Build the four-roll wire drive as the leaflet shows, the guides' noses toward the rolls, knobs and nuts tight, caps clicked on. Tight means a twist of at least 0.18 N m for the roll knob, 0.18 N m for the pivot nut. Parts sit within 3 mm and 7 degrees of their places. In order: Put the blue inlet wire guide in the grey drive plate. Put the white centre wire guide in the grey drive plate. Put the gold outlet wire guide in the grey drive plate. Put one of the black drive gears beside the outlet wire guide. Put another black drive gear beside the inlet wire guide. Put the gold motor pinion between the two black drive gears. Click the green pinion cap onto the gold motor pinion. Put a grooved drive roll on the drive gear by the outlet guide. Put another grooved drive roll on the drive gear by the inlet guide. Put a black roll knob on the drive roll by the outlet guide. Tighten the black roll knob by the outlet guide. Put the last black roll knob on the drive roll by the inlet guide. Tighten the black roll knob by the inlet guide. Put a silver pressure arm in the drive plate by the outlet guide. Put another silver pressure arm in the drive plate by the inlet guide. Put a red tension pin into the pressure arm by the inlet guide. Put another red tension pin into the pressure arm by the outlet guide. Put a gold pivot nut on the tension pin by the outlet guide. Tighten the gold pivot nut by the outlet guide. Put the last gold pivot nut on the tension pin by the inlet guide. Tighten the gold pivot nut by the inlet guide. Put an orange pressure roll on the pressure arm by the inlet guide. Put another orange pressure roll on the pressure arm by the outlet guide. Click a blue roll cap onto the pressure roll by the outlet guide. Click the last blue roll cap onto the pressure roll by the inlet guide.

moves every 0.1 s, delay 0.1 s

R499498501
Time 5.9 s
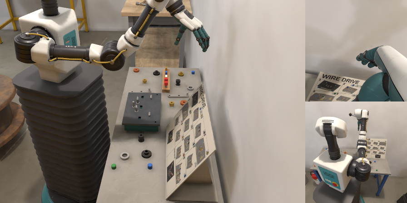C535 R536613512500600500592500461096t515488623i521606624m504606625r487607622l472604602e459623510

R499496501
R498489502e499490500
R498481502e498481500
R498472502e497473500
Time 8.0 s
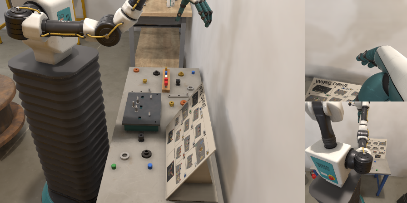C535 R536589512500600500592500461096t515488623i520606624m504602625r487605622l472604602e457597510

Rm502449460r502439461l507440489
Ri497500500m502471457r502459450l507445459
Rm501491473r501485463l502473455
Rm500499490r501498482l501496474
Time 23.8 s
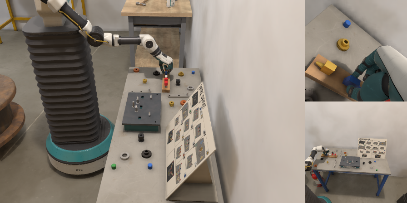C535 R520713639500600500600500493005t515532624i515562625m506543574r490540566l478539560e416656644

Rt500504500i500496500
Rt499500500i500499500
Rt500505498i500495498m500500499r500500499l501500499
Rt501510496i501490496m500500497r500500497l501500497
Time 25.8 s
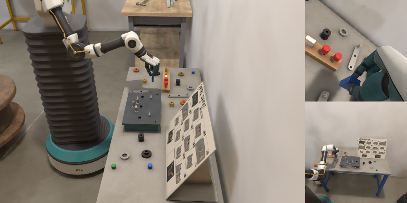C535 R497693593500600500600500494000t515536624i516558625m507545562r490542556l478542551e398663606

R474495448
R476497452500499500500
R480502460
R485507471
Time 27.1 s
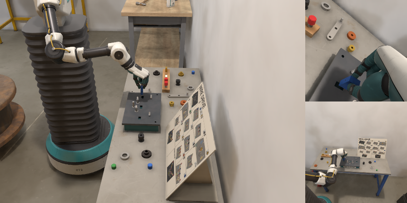C535 R484695566500600500600501495000t515536624i516558625m507545562r490543556l478542551e381650577

R500505501
R501504502
R500504502
R500504501
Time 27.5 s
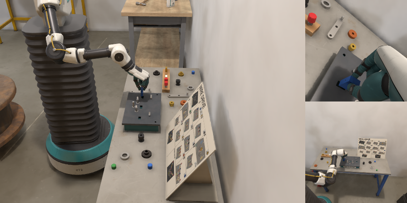C535 R484697566499600500600501494000t515536624i516558625m507545562r490543556l478542551e381651579

R500505500500501500500
R500505501
R500504502
R499504501
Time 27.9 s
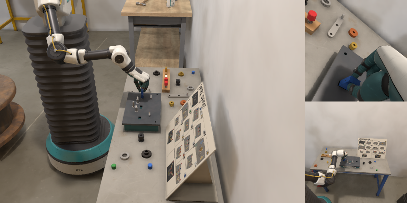C535 R485700566499600501600501493000t515536624i516558625m507545562r490543556l478542551e381653580

R499504501499501499500
R499505501
R500505501500501500500
R500503501
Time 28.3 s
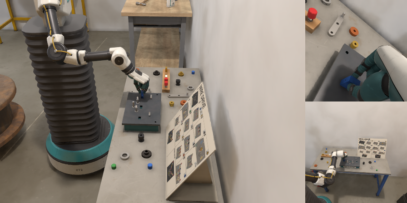C535 R485702566500600500600500492000t516536624i516558625m507545562r490543556l478542551e381654581

R500501501
hold
hold
R500499501
hold
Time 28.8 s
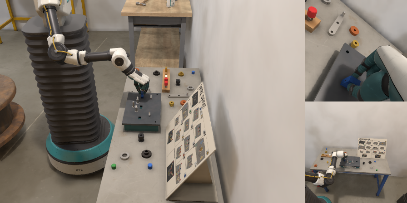C535 R485703566500600500600500492000t515536624i516558625m507545562r490543556l478542551e382654582

hold
hold
R500498501
hold
hold
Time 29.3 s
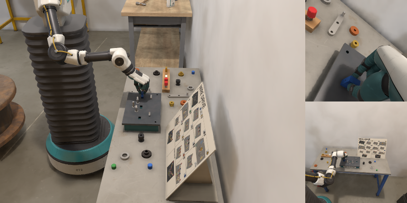C535 R485703566500600500600500492000t515536624i516558625m507545562r490543556l478542551e382654582

hold
Rt501510497
R499499501t501505499i501495498
R498500501t500499500i500501500
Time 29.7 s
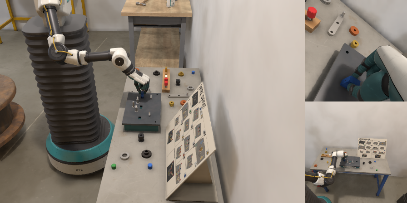C535 R485703566500600500600500492001t515536624i516558625m507545562r490543556l478542551e382654582

Rt500498500i500503500
R499500501t500496500i499504500
Rt500492500i499507500m500499503r500498502l500499502
Rm500499504r500499504l501497503
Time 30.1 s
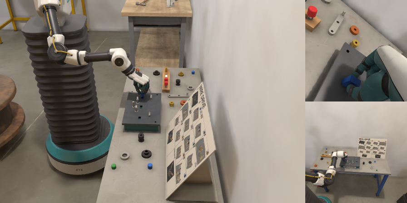C535 R484704566500600500600500492006t515532624i516562625m507545563r490543556l478542551e381654582

Rm500497506r500497505l501498505
Rm500500507r500499506
Rm500500505l500500502
Rm500501504r500501503l500500502
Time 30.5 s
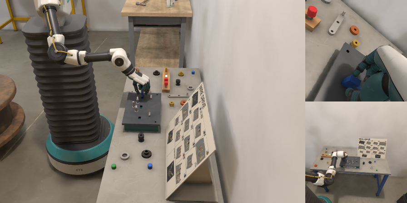C535 R485703566500600500600500492013t515527624i515567625m507543570r490540562l479539556e381654582

R500490501r500500502
R500478502m500500502r500500502l500500502
R504468509
R510465520l500500502
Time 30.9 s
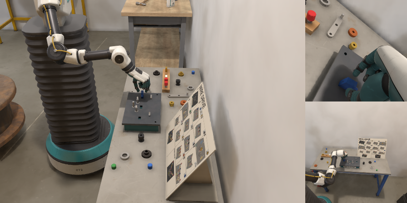C535 R485698567500600500600500492014t515526624i515567625m507543573r490540565l478539558e381653580

R519474534500499500500
R525490545
R529501552
R530505554499499500500
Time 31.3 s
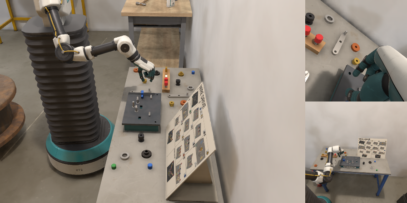C535 R493691580500600501600500492014t515526624i515567625m507543574r490540566l478539560e389657588

R530505554499498500500
R529505553
R529504553500499500500
R529504553500499500500
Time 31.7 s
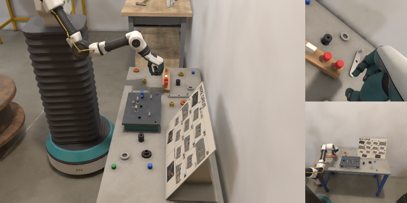C535 R504693599500600500600500494014t515526624i515567625m507543574r490540566l478539560e402662611

R528504551
R525504547
R519507538500499499500
R512512525
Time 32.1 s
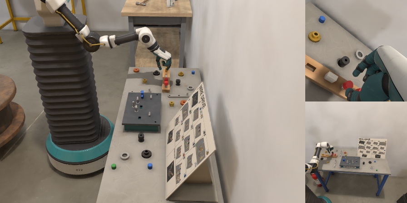C535 R515696619499600500600501495014t515526624i515567625m507543574r490540566l478539560e413659630

R506512512
hold
hold
R499498502
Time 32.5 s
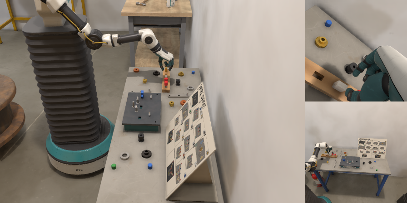C535 R519700625500600500600500496014t515526624i515567625m507543574r490540566l478539560e416657635

hold
R499501502
R499513501
R498526501
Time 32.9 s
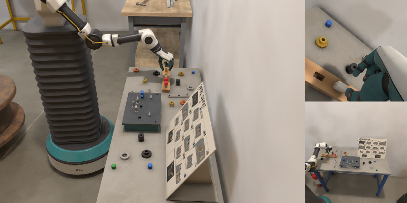C535 R519701626500600500600500496014t515526624i515567625m507543574r490540566l478539560e416657635

R498531501499501500500
R498526500
R499514501
R499504501
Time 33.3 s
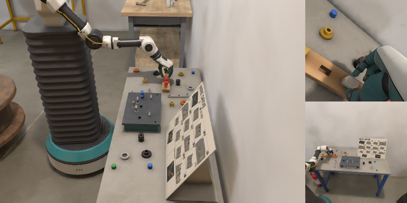C535 R519713626499600499600501495014t515526624i515567625m507543574r490540566l478539560e416657635

hold
hold
Rt500504500i500495500
hold
Rt500504500i500495500
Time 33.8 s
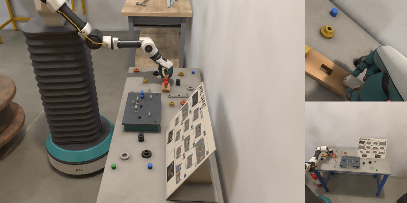C535 R519713626500600499600500495013t515527624i515567625m507543574r490540566l478539560e416657635

Rt499503500i500495500
Rt499503500i500495500
Rt500503500i501495500
Rt501504500i501494500
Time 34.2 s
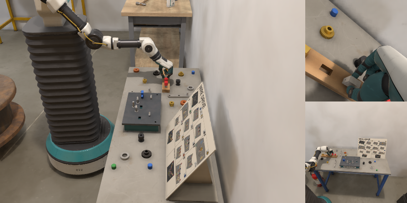C535 R519713626500600499600500495004t515532624i516559626m507543574r490540566l478539560e416657635

Rt500504500i500499500
Rt500503499i500495498l501500499
Rt501508497i502490496m500501498r500500498l501500498
Rt501512496i502486495m500500497r500500497l501500497
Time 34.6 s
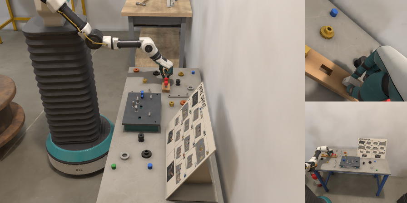C535 R519713626500600499600500495002t515534625i516558626m507543574r490540566l479539560e416657635

Ri502487495m500500497
R499495501i502487495m500500497r500500497l501500497
R499484501501500500500m500500497r500500497
R498469499t501512496m500500497l500500498
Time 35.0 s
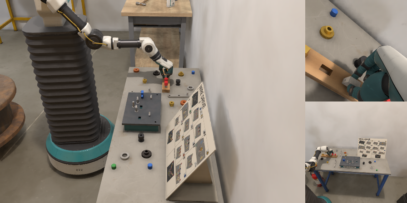C535 R519713626500600499600500495001t515534624i516556625m507543571r490540563l479539557e416657635

R496454494m500500497r500500497l500500498
R492448486
R486456471m500500497r500501497l500501498
R480469456500500500500
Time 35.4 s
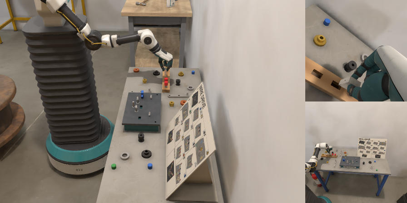C535 R518698623500600500600500495001t515534624i516556625m507544567r491540559l479539554e415658633

R477483447
R475491443m500501498r499501499l500501499
R474496443
R474496443
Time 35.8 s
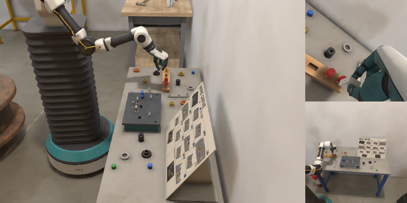C535 R510690604500600500600500495001t515534624i516556625m507544564r490541557l479540552e408660616

R475496444r500501499l500501499
R475496444
R474496444
R474496444
